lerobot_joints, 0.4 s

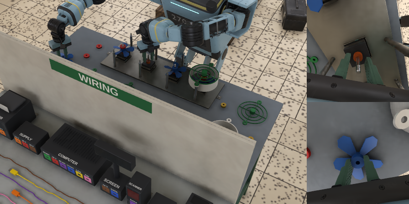R joints 94 58 -82 61 -95 80 -70, 545 -533 28, 0 0 -100, 95 -30 0, 27. L joints 121 -8 -109 102 -83 68 -13, 317 -102 77, 0 0 -100, -88 48 0, 34. Torso joints 457. Base. Camera 1610 856 1445, -56 -40 -73, -59 81 1
{"right_j1.pos": 93.6, "right_j2.pos": 57.7, "right_j3.pos": -82.0, "right_j4.pos": 60.7, "right_j5.pos": -94.6, "right_j6.pos": 80.3, "right_j7.pos": -69.7, "right_grip.pos": 25, "left_j1.pos": 121.4, "left_j2.pos": -7.6, "left_j3.pos": -109.2, "left_j4.pos": 101.9, "left_j5.pos": -82.9, "left_j6.pos": 67.8, "left_j7.pos": -12.6, "left_grip.pos": 31, "t1.pos": 457.1, "forward.pos": 0.0, "left.pos": 0.0, "turn_left.pos": 0.0}

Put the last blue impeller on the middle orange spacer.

{"right_j1.pos": 93.6, "right_j2.pos": 57.7, "right_j3.pos": -82.0, "right_j4.pos": 60.7, "right_j5.pos": -94.7, "right_j6.pos": 80.3, "right_j7.pos": -69.6, "right_grip.pos": 22, "left_j1.pos": 127.1, "left_j2.pos": -1.4, "left_j3.pos": -102.8, "left_j4.pos": 106.8, "left_j5.pos": -77.2, "left_j6.pos": 72.9, "left_j7.pos": -14.0, "left_grip.pos": 43, "t1.pos": 457.1, "forward.pos": 0.0, "left.pos": 0.1, "turn_left.pos": 0.0}
